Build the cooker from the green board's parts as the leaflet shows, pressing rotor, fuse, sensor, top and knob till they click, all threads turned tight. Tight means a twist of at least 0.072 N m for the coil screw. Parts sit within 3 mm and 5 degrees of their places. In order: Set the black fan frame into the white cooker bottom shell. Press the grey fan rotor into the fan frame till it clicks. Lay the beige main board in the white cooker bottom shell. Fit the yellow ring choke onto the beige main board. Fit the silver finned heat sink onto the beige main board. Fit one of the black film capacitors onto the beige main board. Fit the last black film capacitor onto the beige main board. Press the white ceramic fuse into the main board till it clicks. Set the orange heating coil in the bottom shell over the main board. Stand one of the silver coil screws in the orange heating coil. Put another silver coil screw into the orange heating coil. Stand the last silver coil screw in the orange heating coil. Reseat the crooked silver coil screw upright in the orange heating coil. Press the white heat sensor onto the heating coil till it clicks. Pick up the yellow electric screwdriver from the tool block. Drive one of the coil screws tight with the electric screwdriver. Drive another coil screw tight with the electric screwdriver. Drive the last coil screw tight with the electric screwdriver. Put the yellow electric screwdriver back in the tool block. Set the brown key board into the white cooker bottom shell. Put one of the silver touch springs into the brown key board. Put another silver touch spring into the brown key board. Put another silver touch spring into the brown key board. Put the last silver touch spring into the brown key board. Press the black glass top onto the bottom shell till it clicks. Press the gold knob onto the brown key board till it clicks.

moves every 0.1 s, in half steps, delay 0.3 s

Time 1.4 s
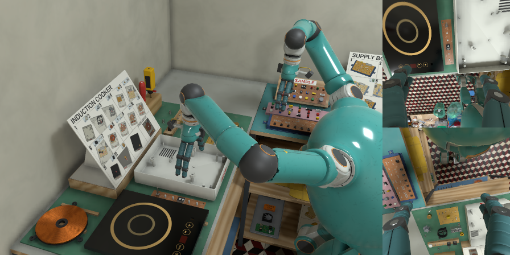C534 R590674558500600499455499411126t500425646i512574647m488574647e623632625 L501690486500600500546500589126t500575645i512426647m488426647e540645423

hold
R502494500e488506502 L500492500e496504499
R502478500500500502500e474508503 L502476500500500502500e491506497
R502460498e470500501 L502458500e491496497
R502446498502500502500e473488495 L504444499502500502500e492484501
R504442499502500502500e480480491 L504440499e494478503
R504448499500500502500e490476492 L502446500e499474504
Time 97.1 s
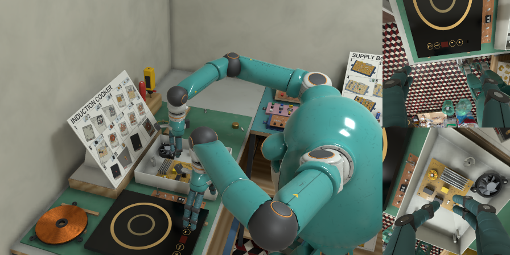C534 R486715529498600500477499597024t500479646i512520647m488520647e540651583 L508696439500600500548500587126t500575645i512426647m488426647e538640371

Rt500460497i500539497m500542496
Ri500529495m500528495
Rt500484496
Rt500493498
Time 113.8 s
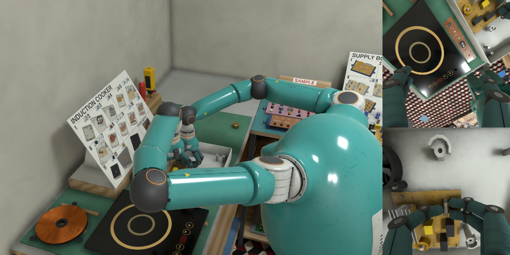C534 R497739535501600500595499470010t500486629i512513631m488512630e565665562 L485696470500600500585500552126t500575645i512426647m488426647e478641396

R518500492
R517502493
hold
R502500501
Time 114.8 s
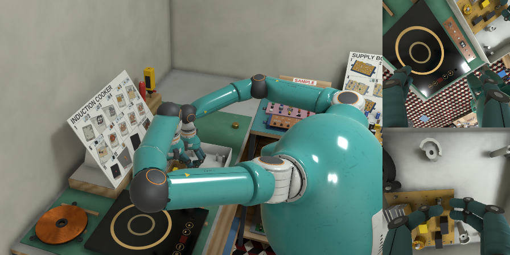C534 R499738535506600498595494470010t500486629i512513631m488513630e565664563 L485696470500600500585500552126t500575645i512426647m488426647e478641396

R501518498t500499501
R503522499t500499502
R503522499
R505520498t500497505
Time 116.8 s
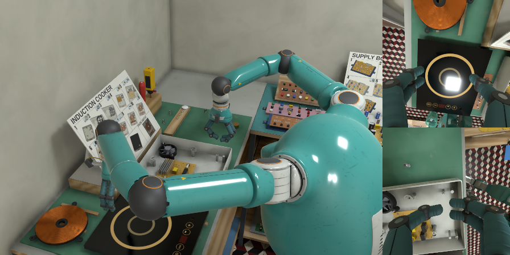C534 R531715549503600499592497461010t500486630i512513631m488513630e592649585 L438706460497600498517502599085t500553646i512450647m488450647e477645395

R612466549500510500500 L394550477501444507500t500483499i500512499m500512499
R610466548500510500500 L414570483499456506500t500498500i500501500m500501500
R607470546500508500500 L448584490500474504500t500501500i500497500m500497500
R599468544502508501500 L479580498501490503500
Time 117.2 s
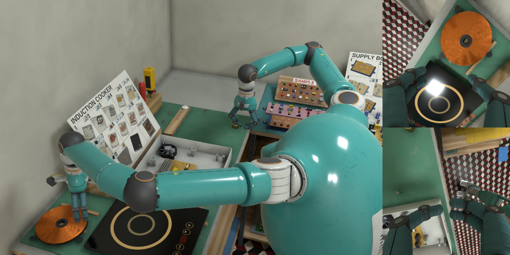C534 R558706562502600499588498453010t500486630i512513631m488513630e626642593 L410714453495600497465501594075t500548646i512456647m488456647e471652408

R583474536501508498500 L497558501
R564482528501506498500 L502534501
R540488519 L500516500
R519494510500502500500 L499508502
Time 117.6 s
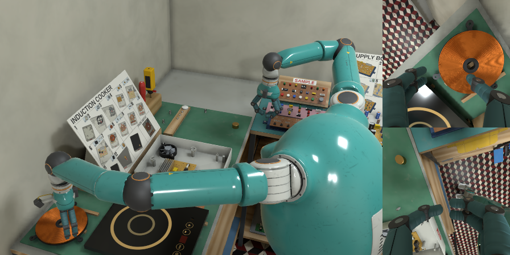C534 R577700571500600500586499448010t500486630i512513631m488513630e648639590 L403728452495600497454501589077t500548646i512454647m488454647e469660415

R507498504 L499504502
hold
hold
hold
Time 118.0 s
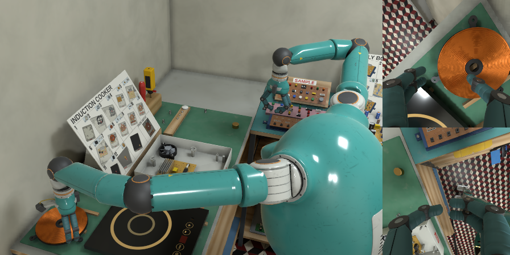C534 R585698574501600500584499446010t500486630i512513631m488513630e659637586 L403731452494600497454500589078t500548646i512453647m488453647e469662415

hold
L484506505500502500500
L470512509500506500500
L474518511
L485518506
L495518502499502502500
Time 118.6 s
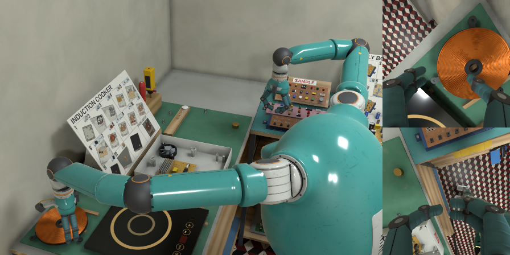C534 R585698574501600500584499446010t500486630i512513631m488513630e659637586 L402732452494600497455500589078t500548646i512453647m488453647e469662417

L498516499
L502510501
L503504504
L503502511
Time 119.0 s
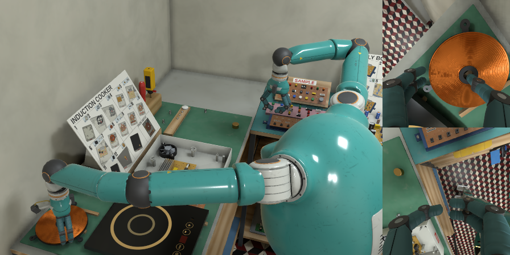C534 R585698574501600500584499446010t500486630i512513631m488513630e659637586 L398736454494600497457500590078t500548646i512453647m488453647e468666424

L505502516
L506500519
L506500519
L506502515
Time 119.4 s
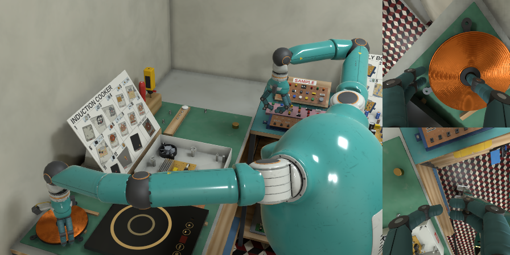C534 R585698574501600500584499446010t500486630i512513631m488513630e659637586 L398737454493600497457500590077t500548646i512453647m488453647e468667424

L502502508t500502500
L501504503t500503500
L500506500
L500508500
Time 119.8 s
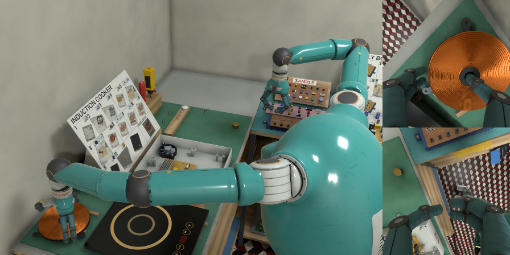C534 R585698574501600500584499446010t500486630i512513631m488513630e659637586 L399737458493600497457500590077t500547646i512453647m488453647e468667425

L500508500
L500506500
hold
hold
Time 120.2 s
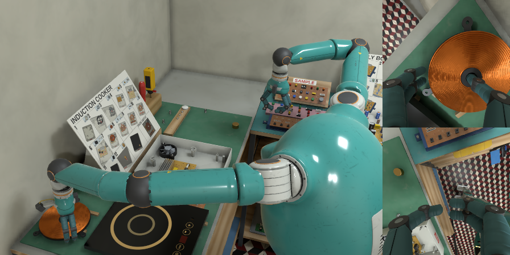C534 R585698574501600500584499446010t500486630i512513631m488513630e659637586 L399738458493600497457500590078t500548646i512453647m488453647e468667426

hold
Lt500495500i500505500m500505500
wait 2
Lt500497500i500505500m500505500
Lt500502500i500505500m500505500
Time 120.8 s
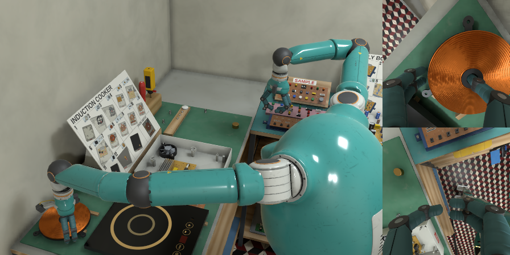C534 R585698574501600500584499446010t500486630i512513631m488513630e659637586 L399739458493600497457500590078t500548646i512454647m488454647e468668426

Li500500499
Lt500488499i500508499m500508499
Lt500474496i500518497m500517497
Lt500464491i500526495m500526494
Lt500466492
L500484500t500465491i500527495m500529494
L500452500
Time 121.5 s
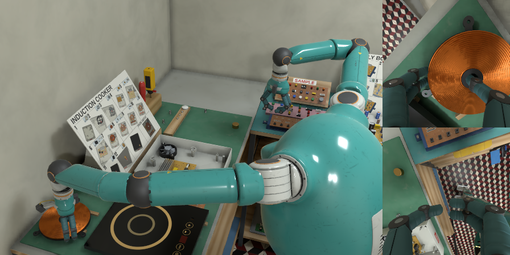C534 R585698574501600500584499446010t500486630i512513631m488513630e659637586 L399739458493600497457500590066t500543645i512461646m488460647e468668426

L503418499i500527494
L513398498
L533414490503500499500
L558450481
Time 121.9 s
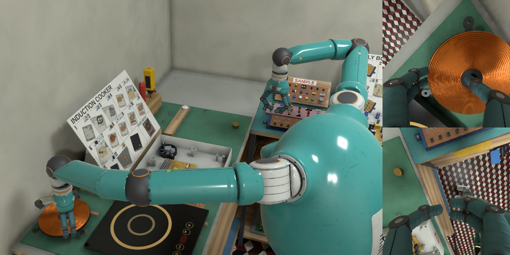C534 R585698574501600500584499446010t500486630i512513631m488513630e659637586 L399733458494600496457501590065t500543645i512461646m488461646e468666425

L578480474
L592494473
L603498478503496499500
L607500499503486499500
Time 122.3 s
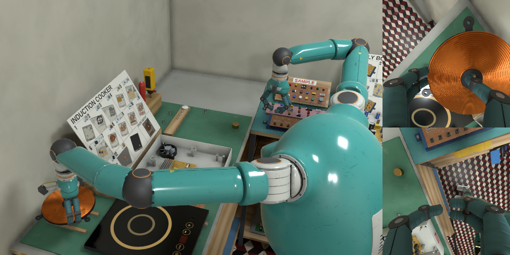C534 R585698574501600500584499446010t500486630i512513631m488513630e659637586 L411718454493600496458500591065t500543645i512461646m488461646e471654408

L608500524501476498500
L604502543501470498500
L602502551501468498500
L599502552501468498500e495494513
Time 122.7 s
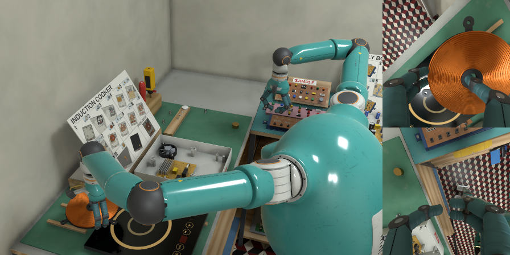C534 R585698574501600500584499446010t500486630i512513631m488513630e659637586 L430718453493600496452500587065t500543645i512461646m488461646e476649395

L601502552501468498500
L601502552501468498500
L599502552501466498500
L594502558501464498500
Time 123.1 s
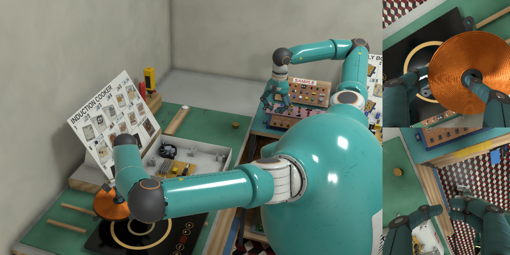C534 R585698574501600500584499446010t500486630i512513631m488513630e659637586 L452719463495600494433501574065t500543645i512461646m488461646e476648395

L588502568500462500500
L580502580500458500500e477516585
Re499494497 L571502586500456500500e482514597
L568502589500456500500e488516603
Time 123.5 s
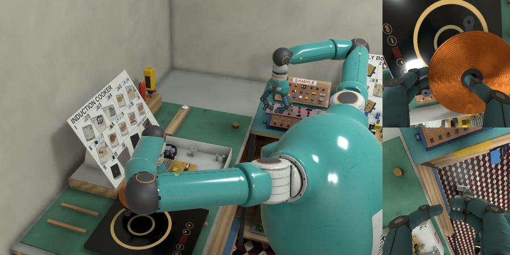C534 R585698574501600500584499446010t500486630i512513631m488513630e659637586 L473720474497600493416502555065t500543645i512461646m488461646e473650403

L566502588500456500500e495518602
L560506591501454498500e501518603
L549504599502454501500
L530502605502454501500
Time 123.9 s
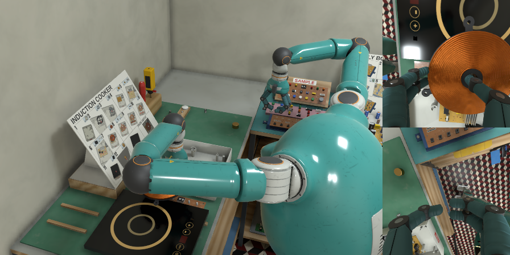C534 R585697574501600500584499446010t500486630i512513631m488513630e659636585 L488720493500600492403502526065t500543645i512461646m488461646e469653423

L512502609502456501500
L503504608502456501500
L500504609502456501500
L499504602502456501500
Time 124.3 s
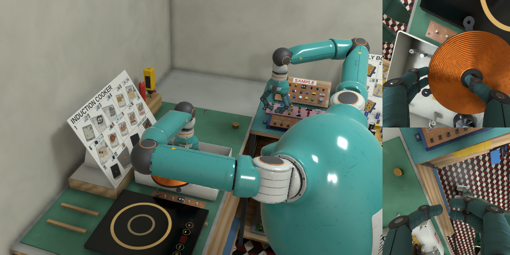C534 R585698574501600500584499446010t500486630i512513631m488513630e659637585 L497722517504600493401503488065t500543645i512461646m488461646e471658451

L498508588502460501500
R500500500 L497514555501476503500
L498518524
L498514508
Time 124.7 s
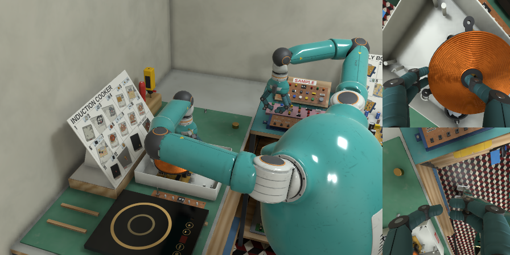C534 R585698574501600500584499446010t500486630i512513631m488513630e659637585 L497723539507600495410505457065t500543645i512461646m488461646e479661469

hold
L499500502
L500500500
hold
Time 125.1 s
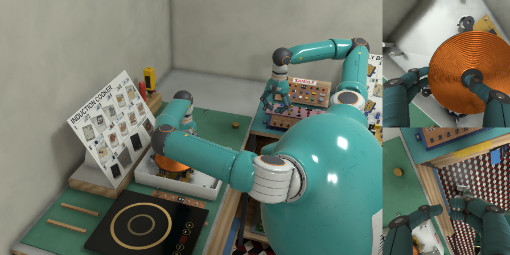C534 R585698574501600500584499446010t500486630i512513631m488513630e659637585 L497727543507600495411504454065t500543645i512461646m488461646e481663472

hold
hold
L502496501496500503500
L508496502494500503500
L512498504493500505500
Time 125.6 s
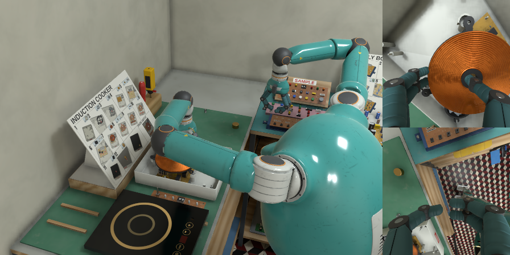C534 R585698574501600500584499446010t500486630i512513631m488513630e659637586 L497727543507600496411504454065t500543645i512461646m488461646e481663472

L506502501
L500506500
L500508500
L501508498
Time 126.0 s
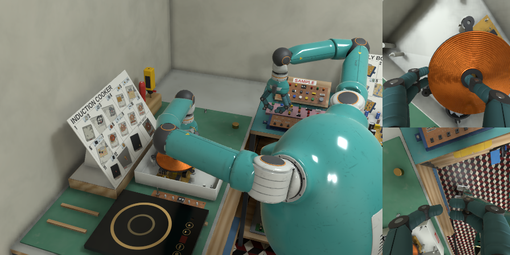C534 R585698574501600500584499446010t500486630i512513631m488513630e659637585 L498727543505600492411501454065t500543645i512461646m488461646e483663475

L503508499
L500510500
L500510500
L500498500
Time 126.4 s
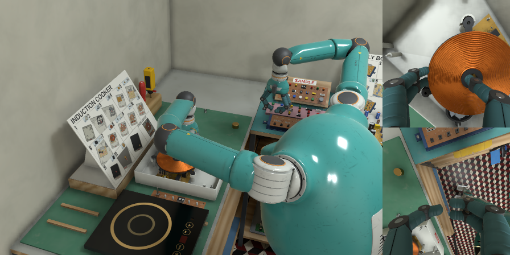C534 R585698574501600500584499446010t500486630i512513631m488513630e659637585 L498729543505600492411501454065t500543645i512461646m488461646e483663475

hold
hold
hold
hold
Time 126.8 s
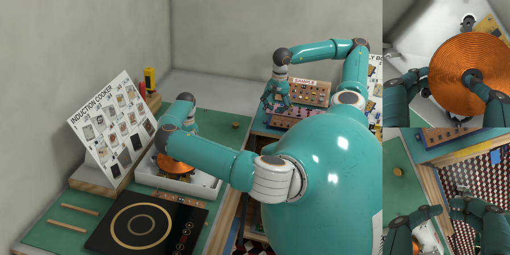C534 R585698574501600500584499446010t500486630i512513631m488513630e659637585 L499729543505600492411501454065t500543645i512461646m488461646e483664475

hold
L500498500
L500496500
L500494500496500500500
L500496500492500498500
L502498501490500497500
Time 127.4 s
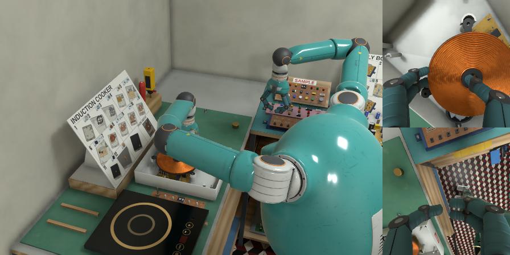C534 R585698574501600500584499446010t500486630i512513631m488513630e659637586 L499729543505600492411501454065t500543645i512461646m488461646e483664475

L500502500
L500506500
L501510498
L501508498
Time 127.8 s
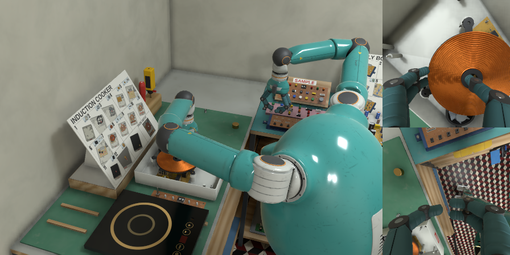C534 R585698574501600500584499446010t500486630i512513631m488513630e659637586 L499729543507599487411500454065t500543645i512461646m488461646e485664477

hold
L500504500
hold
L500498500
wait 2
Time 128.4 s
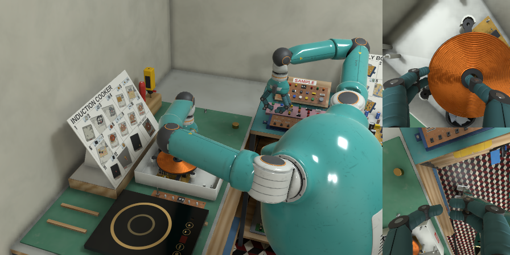C534 R585698574501600500584499446010t500486630i512513631m488513630e659637585 L499730543507599487411500454065t500543645i512461646m488461646e485664477

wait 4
L504500497
hold
L503500499499500497500
hold
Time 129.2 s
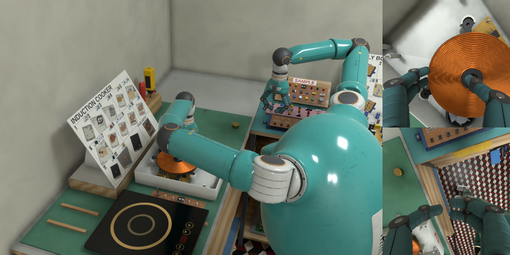C534 R585698574501600500584499446010t500486630i512513631m488513630e659637585 L499730543507599487411500454065t500543645i512461646m488461646e485664477

L501498498499502497500
L501498498499502497500
L501500498497500496500
hold
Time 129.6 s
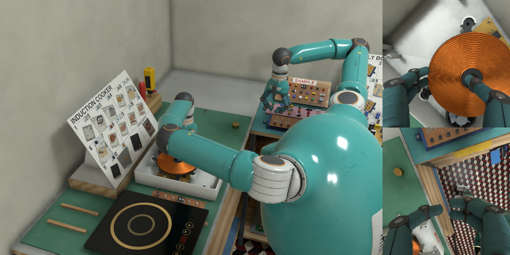C534 R585698574501600500584499446010t500486630i512513631m488513630e659637586 L499730543508599487411502454065t500543645i512461646m488461646e485665477

hold
L503500499500502500500
L503502499
hold
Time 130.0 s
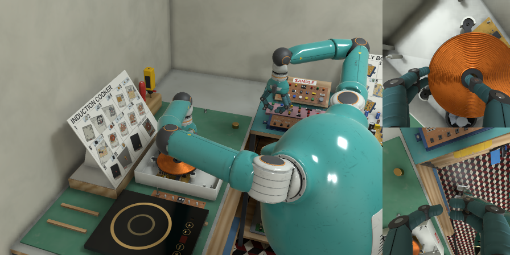C534 R585698574501600500584499446010t500486630i512513631m488513630e659637585 L499730543511599487411503454065t500543645i512461646m488461646e484665477

hold
L502502501
L501502503
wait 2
L500502500
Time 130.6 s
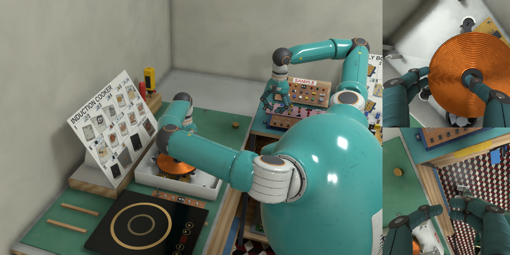C534 R585698574501600500584499446010t500486630i512513631m488513630e659637585 L499730543510599487411503454065t500543645i512461646m488461646e484665476

hold
hold
L500498500499500502500
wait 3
L500498500499500502500
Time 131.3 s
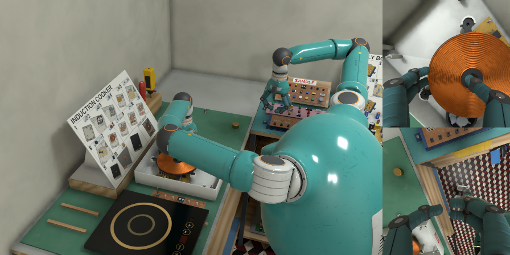C534 R585698574501600500584499446010t500486630i512513631m488513630e659637586 L499730543510599487411503454065t500543645i512461646m488461646e485665477

hold
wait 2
L500500500500500500500t500475496i500519497m500520497
Lt500493500i500506500m500506500
Lt500501500i500499500m500499500
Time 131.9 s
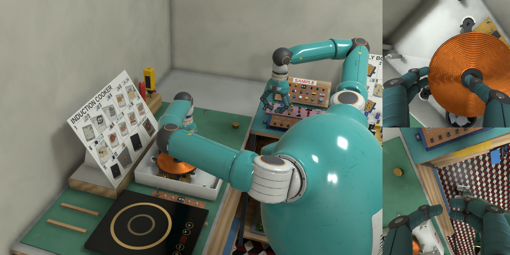C534 R585698574501600500584499446010t500486630i512513631m488513630e659637585 L499730543509599487411502454065t500543645i512461646m488461646e485665477

Lt500502500i500498500m500498500
Lt500503500i500497500m500497500
Lt500504500i500495500m500495500
Lt500505500i500494500m500494500
Lt500502500m500496500
hold
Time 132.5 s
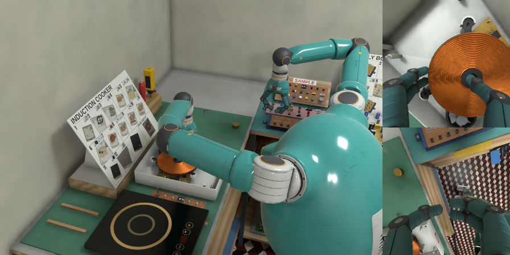C534 R585698574501600500584499446010t500486630i512513631m488513630e659637585 L499730543509599487411502454071t500546645i512458647m488458647e485665477

Lt500499500
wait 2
L500494500499500497500
L500470500500500496500
L498442495502502496500
L495426468503512499500
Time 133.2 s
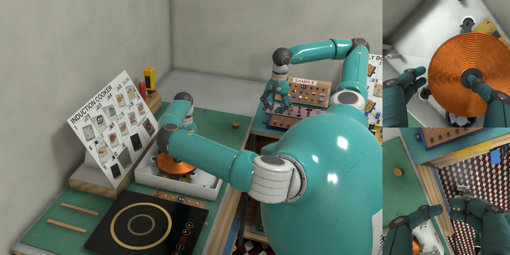C534 R585698574501600500584499446010t500486630i512513631m488513630e659637586 L499730543509599487411502454078t500549645i512453647m488453647e485665477

L490426438504524500500
L485442410507536499500
L480458394508544498500
L479468388508546498500
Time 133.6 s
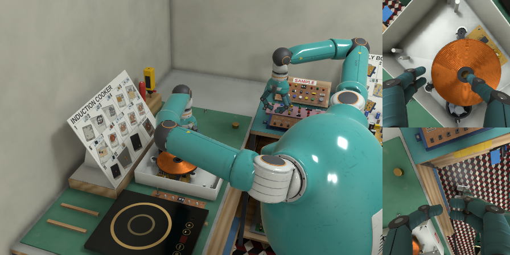C534 R585698574501600500584499446010t500486630i512513631m488513630e659637585 L498720540510599488410504457078t500548646i512453647m488453647e482660473

L479470387507546499500
L480470387507546499500
L479470387505546498500
L479470387504546500500
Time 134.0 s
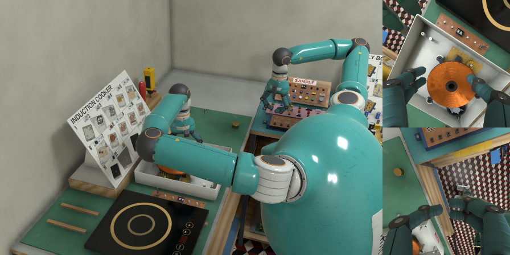C534 R585698574501600500584499446010t500486630i512513631m488513630e659637585 L494708516507599492401506491078t500548646i512453647m488453647e470653445

L479470387506546501500
L481472392506542501500
L483474402505538503500
L486480422504532502500
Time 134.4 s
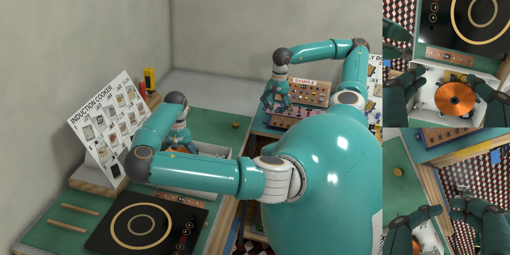C534 R585698574501600500584499446010t500486630i512513631m488513630e659637585 L490703494504600495402505521078t500548646i512453647m488453647e469649425

L488484441502524501500
L494490465500516500500
L496494482500508500500
hold
